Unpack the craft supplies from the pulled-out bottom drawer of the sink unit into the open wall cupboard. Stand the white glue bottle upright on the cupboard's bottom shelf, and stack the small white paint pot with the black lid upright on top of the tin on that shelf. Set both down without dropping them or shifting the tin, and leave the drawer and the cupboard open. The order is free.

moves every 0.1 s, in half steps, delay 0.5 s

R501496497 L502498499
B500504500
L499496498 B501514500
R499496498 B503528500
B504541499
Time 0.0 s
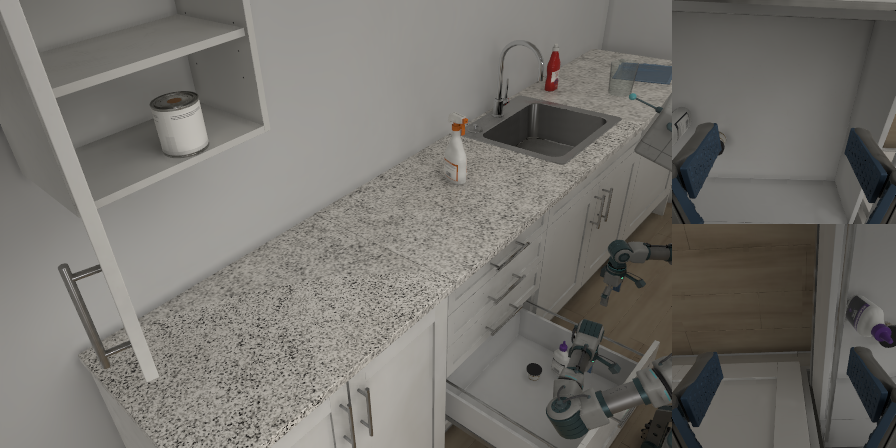C533 R723877668499600500430500429096e803830659 L663880572500600499429499429096e626832503

B505550499
B506557500
B506559500
B506558499
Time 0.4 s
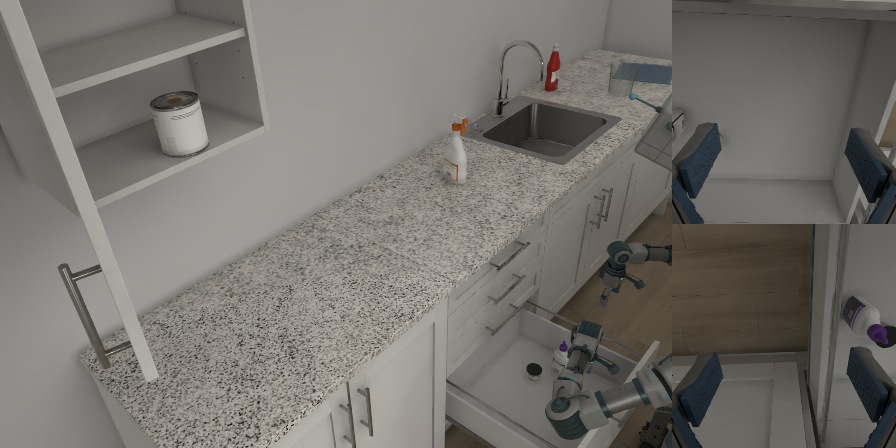C533 R720878666499600500430499429096e801830657 L661880570499600498430498429096e624832501

B506554500
L504496502 B505548500
B504538500
B502527500
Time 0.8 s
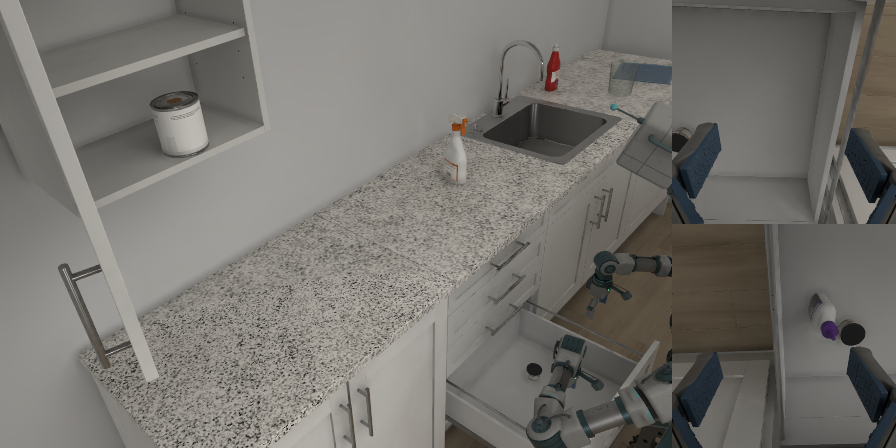C533 R702877651499600500430500429096e784830644 L642880555500600499429499429096e608832486

B501513501
hold
hold
hold
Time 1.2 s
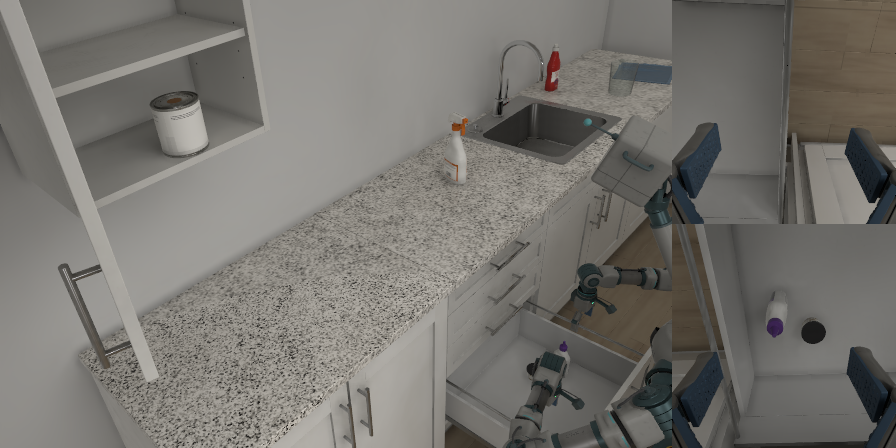C533 R684877636500600500430500429096e766830628 L624880541500600499429500429096e589832472

hold
hold
hold
hold
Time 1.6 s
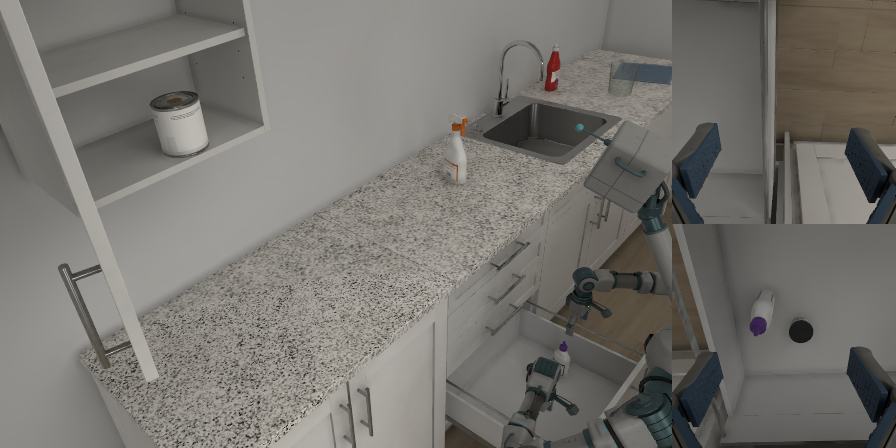C533 R680877633500600500430500429096e760830624 L620880537500600499429500429096e583832468

hold
R497502499501502502478 L502498506504502502484
R477524498505510504500 L503506544517510515500
R456550499508518504500 L506512583532520526500
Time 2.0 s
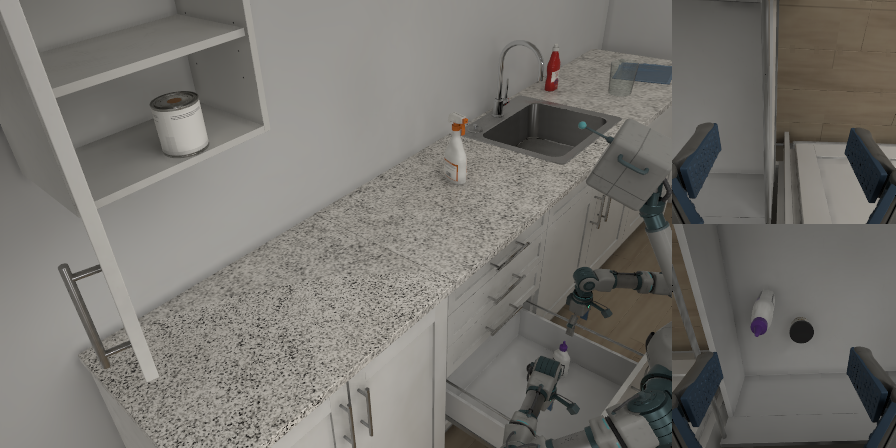C533 R680877633499600500430500429096e760830624 L620880537500600499429499429096e583832468

R445562501509522506500 L508514601538526532500
R443562502511522509500 L510512604543526531500
R447560500511522509500 L513508602545526530500e517518536
R451560499513522508500 L515502596545526527500e515516529
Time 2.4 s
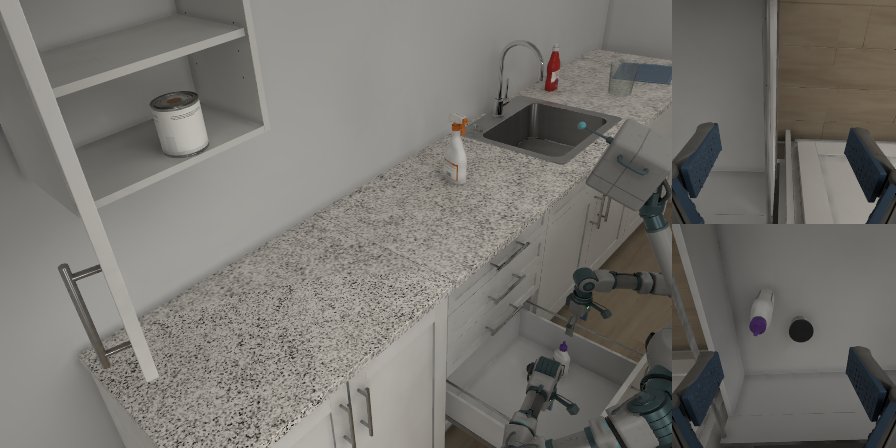C533 R679878633498600501428500430090e760831624 L620881539498600502428500430092e583832468

R458560502513522508500 L518488591548526525500e514518517
R463558506512522507500 L523478584549528522500e516520509
R470554509513522505500 L529464575550528520500e514516503
R474556508513522505500 L533454567551526519500e513516501
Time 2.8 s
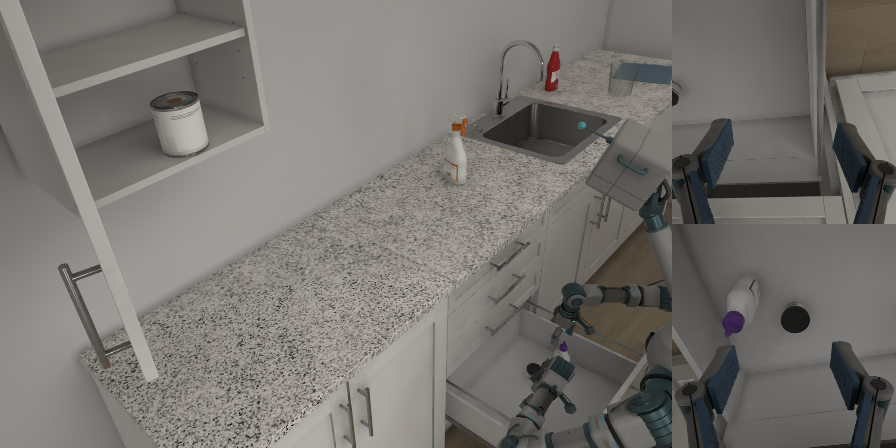C533 R667892634494600508418500443074e751839620 L622884561479592532417500445080e587837478

R482556510513522505500 L539442558552526516500e511516498
R489556512513522505500 L542432551552526513500e511516495
R493554514515522504500 L546422546553528510500e513516494
R495554513514522503500 L548418542553528507500e515520497
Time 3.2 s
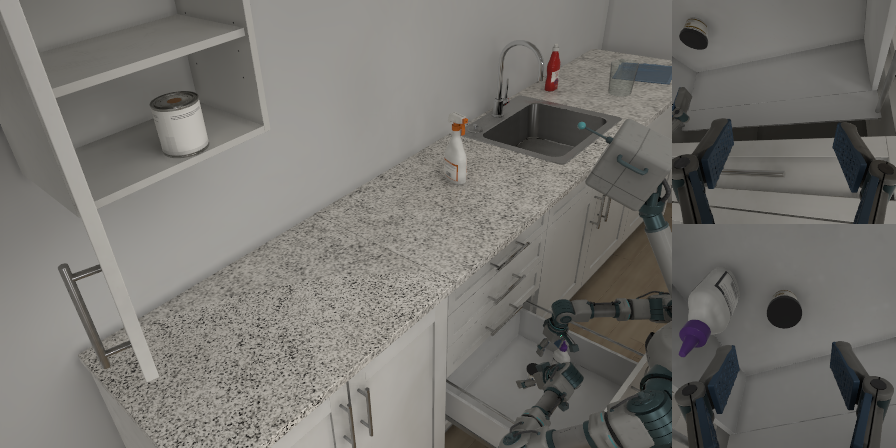C533 R658906635492598517410500457074e743846616 L626882581474571566407500463080e590841483

R495554513514522503500 L549414540554526505500e522526500
R497550514512522504500 L546420536550524502500e528530503
R498526508509514503500 L529448521533516502500e520520501
R501506502
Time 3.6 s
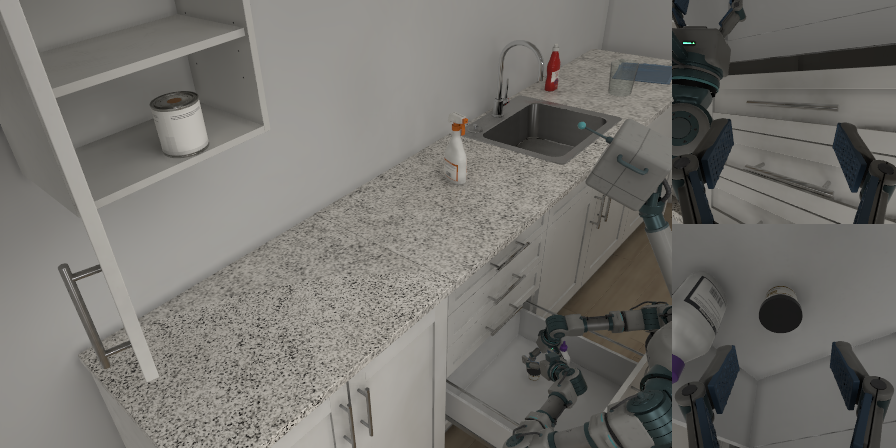C533 R654919638493596527404500473074e737852610 L635869594483538591402500481080e593844484

hold
hold
hold
hold
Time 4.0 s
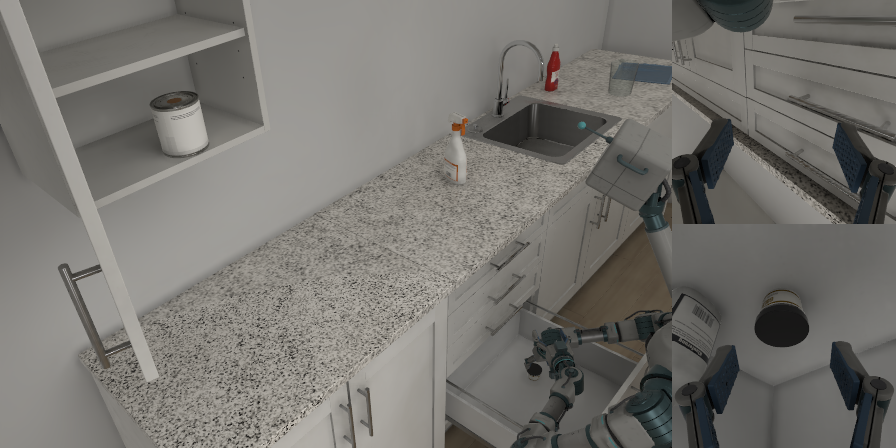C533 R653931641496593536401500489074e731856605 L644853603500503600400500500080e597849484

R499494498 L501494497
L499494496
hold
R502494499
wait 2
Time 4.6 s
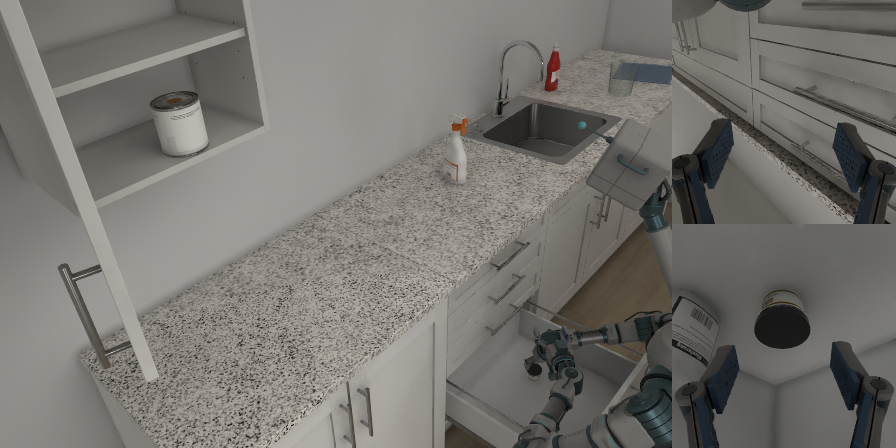C533 R653932641496593538400500490074e730857604 L645852603501500600400500501080e598850484

R501520516500504500500
R501544531502506499500
R501554531503504501500
R498552523
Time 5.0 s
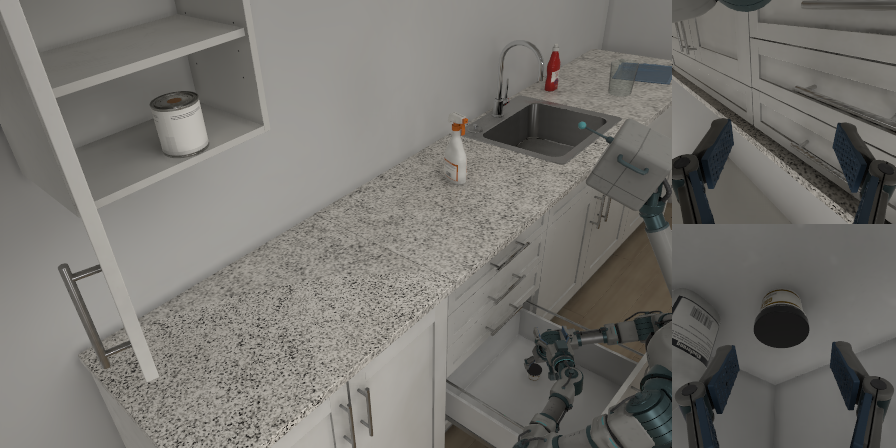C533 R652931641496593538401500490074e730857604 L645852603501500600400500501080e598850484

R500544514
R501530509
R502512506
R501500502500500500500
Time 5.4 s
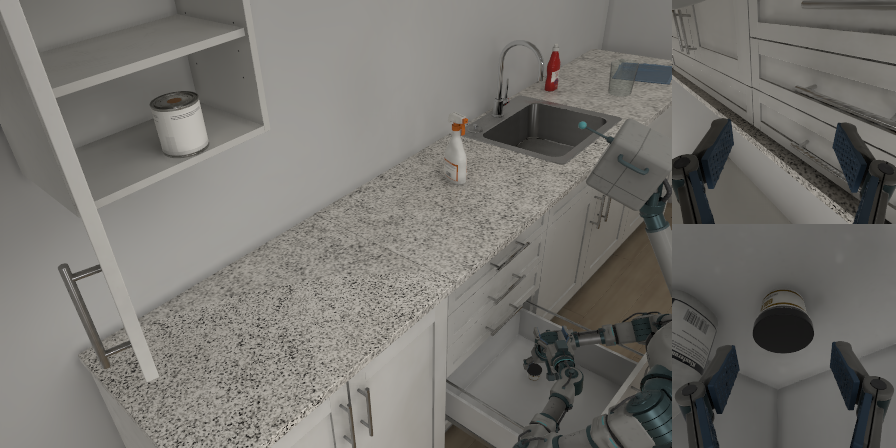C533 R653937644498593538400500493074e726857603 L645852603501500600400500501080e598850484

hold
hold
R502494499500500500478
hold
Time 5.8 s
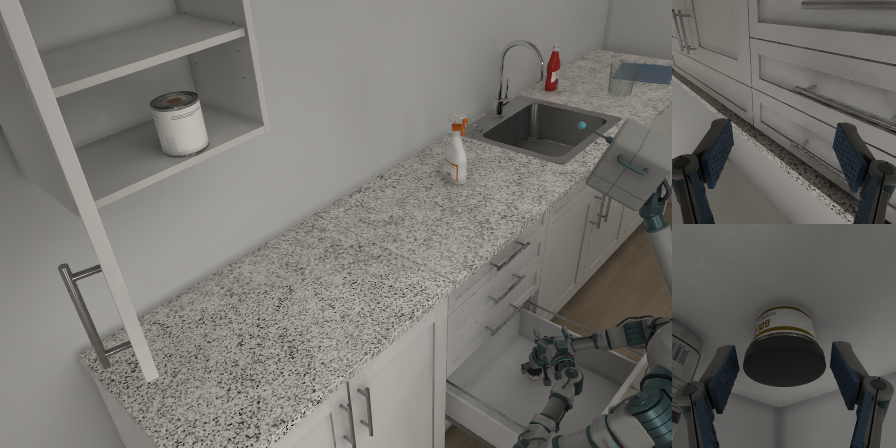C533 R652947648497592538400500493074e719858599 L645852603501500600400500501080e598850484

hold
hold
hold
hold
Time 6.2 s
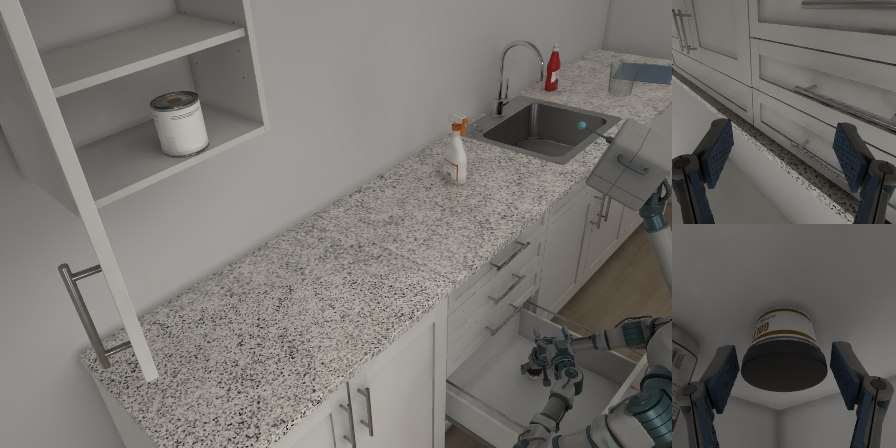C533 R652948648497592538400500493074e718858599 L645852603501500600400500501080e598850484

R498476494
R499454488
R501442487500496500500e532494522
R503438486500490500500e537490526 L502498499
R502424484500472500500e547484531 L505508504500502500500
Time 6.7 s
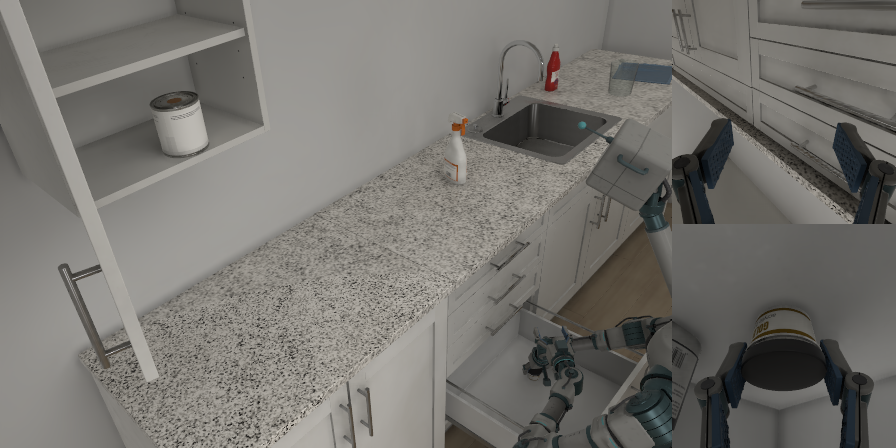C533 R652948648497592538400500493057e718858599 L645852603501500600400500501080e598850484

R501410480500456500500e557476538 L512518507
R500398478499444498500 L514524507500502500500
R500396478499438498500 L514526507
R502392477497436499500 L513526508500502500500
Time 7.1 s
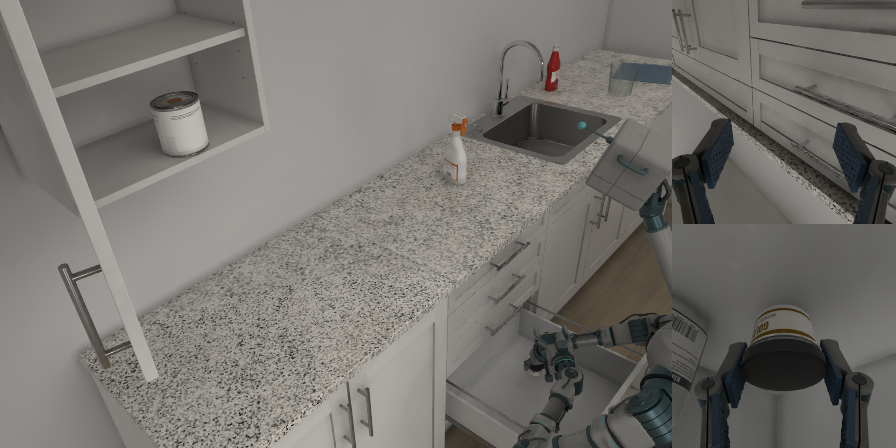C533 R652938646496592538400500491057e724857602 L645852603501500600400500501080e598850484

R502394477497438499500 L513524508
R500392478500438500500e535442541 L514524507500502500500
R502392477500436500500e529438539 L514524507500502500500
R500392476497436499500e522442533 L512524507500502500500
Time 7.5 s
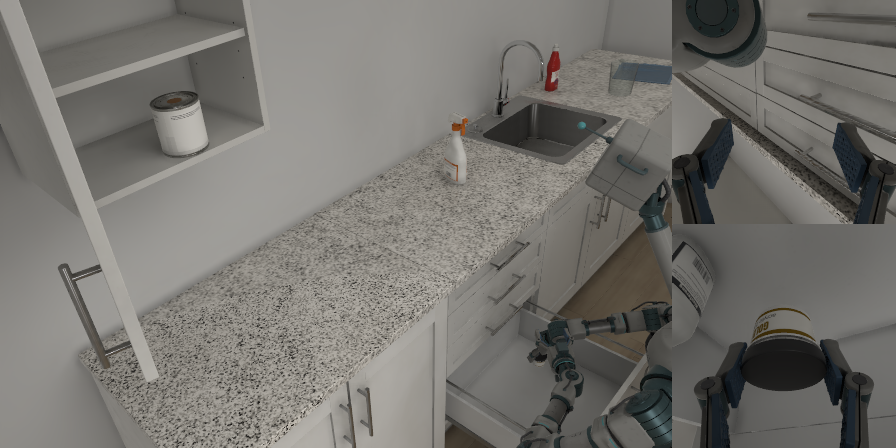C533 R653918642483592535410500457057e738852610 L647857605503500600400500503080e600852484

R499392477497436499500e516444530 L513524508500502500500
R500392476497436499500 L513526508500502500500
R500396478498440501500 L512524507500502500500e516510509
R500434486500462500500 L508512502
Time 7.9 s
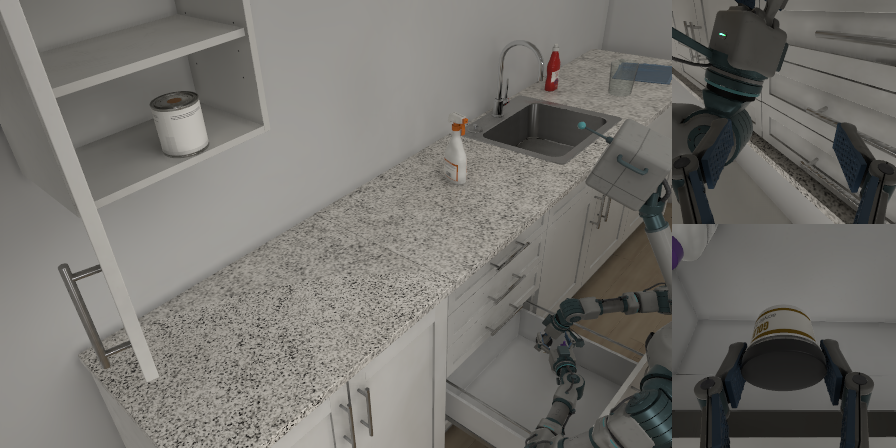C533 R653896637469592524439501421057e749841620 L650863607504500600400500504080e605856485

R499476496
hold
hold
hold
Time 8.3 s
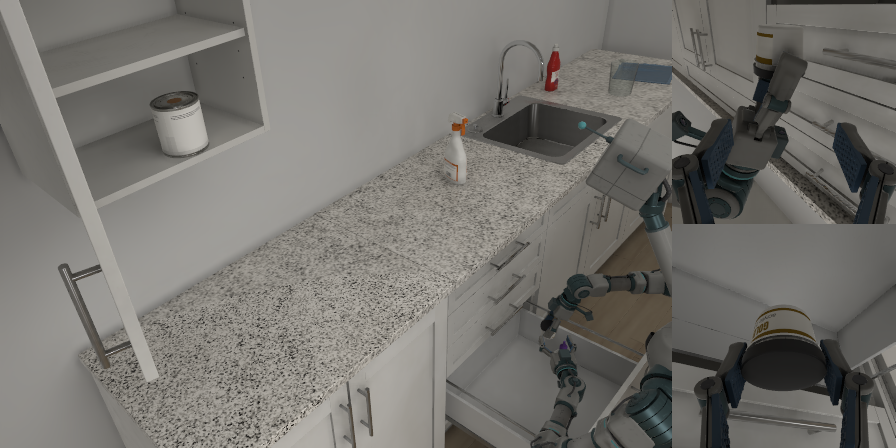C533 R654873632462592507483500401057e754828626 L653869609506500600400500506080e609859486

hold
L503500537500500500497
L506504573
L508506586e540496577
R501496497 L509506581e539492572
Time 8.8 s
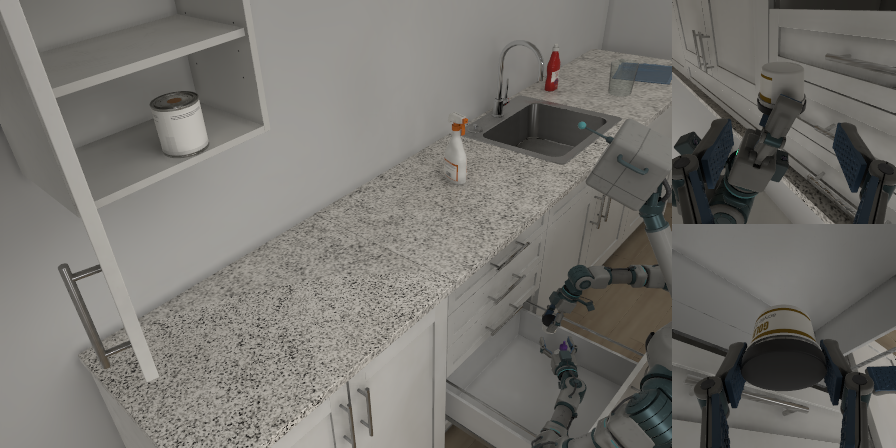C533 R654868631462592502494500400057e755824628 L654870609506500600400500506080e610860487

L505502562
L502498539
L501496516
hold
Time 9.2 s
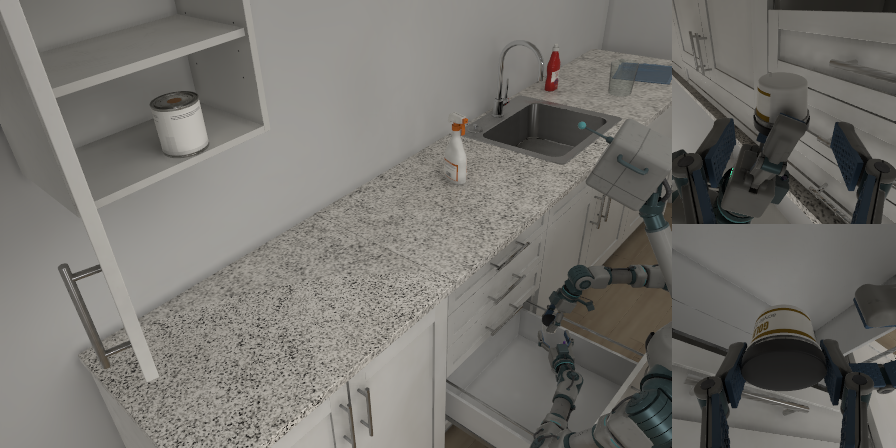C533 R654868631462592502494500400057e755824628 L654872620506500600400500506077e614860493

hold
hold
hold
L502496499500500500469
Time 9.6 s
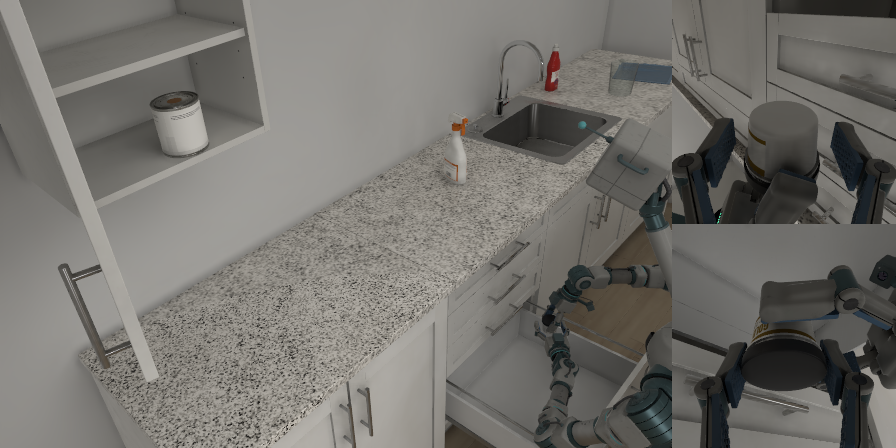C533 R654868631462592502494500400057e755824628 L655873632506500600400500506077e621859505

hold
hold
hold
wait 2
L499496498500500500494
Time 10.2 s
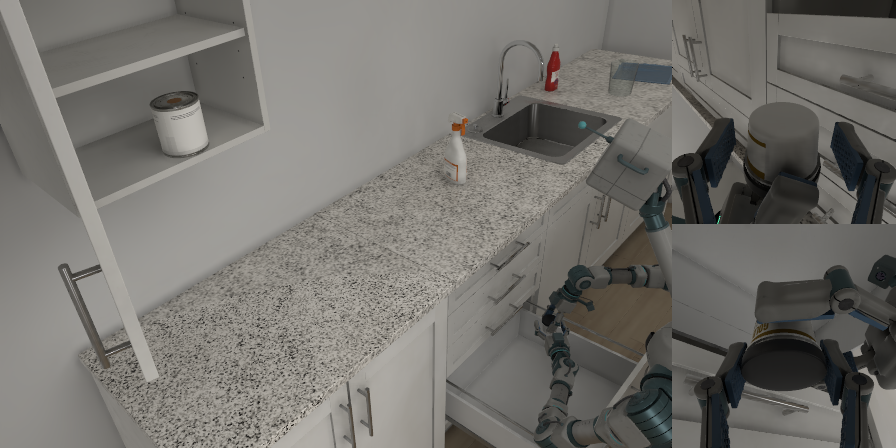C533 R654868631462592502494500400057e755824628 L655873632506500600400500506077e621859505

hold
hold
hold
hold
R501496497500500500519
